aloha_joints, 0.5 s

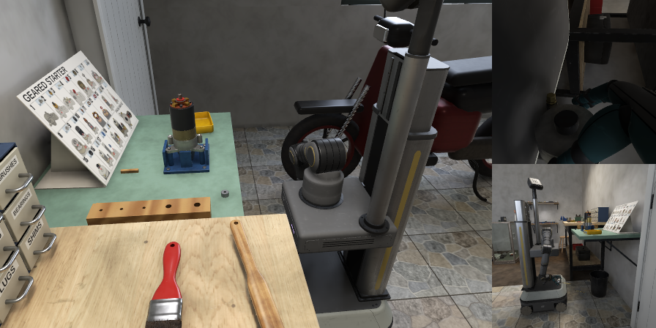R joints 85 112 -12 89 -104 -69 -76, 163 -70 281, 72 -9 -69, 32 92 21, 81, tips 13 -11 103, 20 88 105, 6 90 106. Torso joints 299. Base. Camera 406 919 1379, -8 -84 -53, -100 10 0
[1.480, 1.956, -0.209, 1.561, -1.813, -1.200, -1.331, 1.00, 0.013, -0.011, 0.103, 0.020, 0.088, 0.105, 0.006, 0.090, 0.106, 0.299, 0.000, 0.000, 0.000]

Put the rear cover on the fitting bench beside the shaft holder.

[1.480, 1.957, -0.209, 1.561, -1.812, -1.199, -1.332, 0.92, 0.013, -0.005, 0.105, 0.020, 0.083, 0.105, 0.006, 0.083, 0.106, 0.299, 0.000, 0.000, 0.000]
